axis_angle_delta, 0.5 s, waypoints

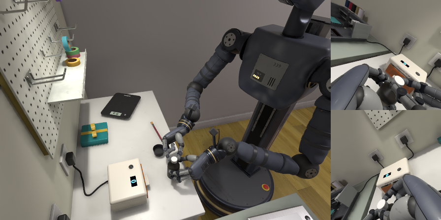R 582 8 102, 44 84 -31, 88 -47 0, 7, tips 13 31 124, 16 62 126, 7 45 62, -11 43 56, -22 42 51. L 583 17 57, 57 -69 -44, -77 -64 0, 40, tips 14 -20 124, 24 -75 126, 6 -75 126, -10 -43 56, -22 -42 51. Camera 860 344 690, -44 -64 -63, -83 55 3

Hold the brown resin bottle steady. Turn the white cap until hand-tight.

right position: 0.1 0.0 -0.1; rotation: 0.09 -0.08 -0.99 0.9; gripper: 0.0; thumb: 0.8 3.6 -1.7; index: 0.8 -3.8 -2.0; middle: 0.0 0.0 0.0; ring: 0.1 0.0 0.0; little: 0.0 0.0 0.0
left position: 0.0 0.0 -0.2; rotation: 0.63 -0.03 0.78 0.6; gripper: 2.5; thumb: 0.2 -3.0 -0.9; index: -0.2 1.6 -0.4; middle: -0.1 1.8 -0.6; ring: 0.1 0.1 0.0; little: 0.1 0.1 0.1
